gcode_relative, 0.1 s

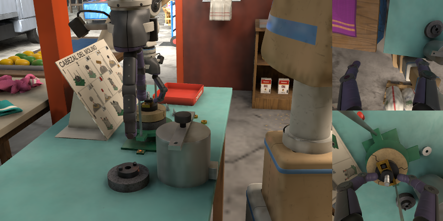R 431 -254 129, 0 0 -100, -84 55 0, 40, tips 0 -29 130, 0 28 131. L 392 339 328, 0 0 -100, 0 -100 0, 126, tips 0 75 146, 0 -74 147. Base. Camera 323 855 522, 4 -93 -36, -100 -4 -3

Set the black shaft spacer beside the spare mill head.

T1 G91 G1 X0.0 Y0.0 Z0.0 A0.0 B0.0 C0.0 S29.1
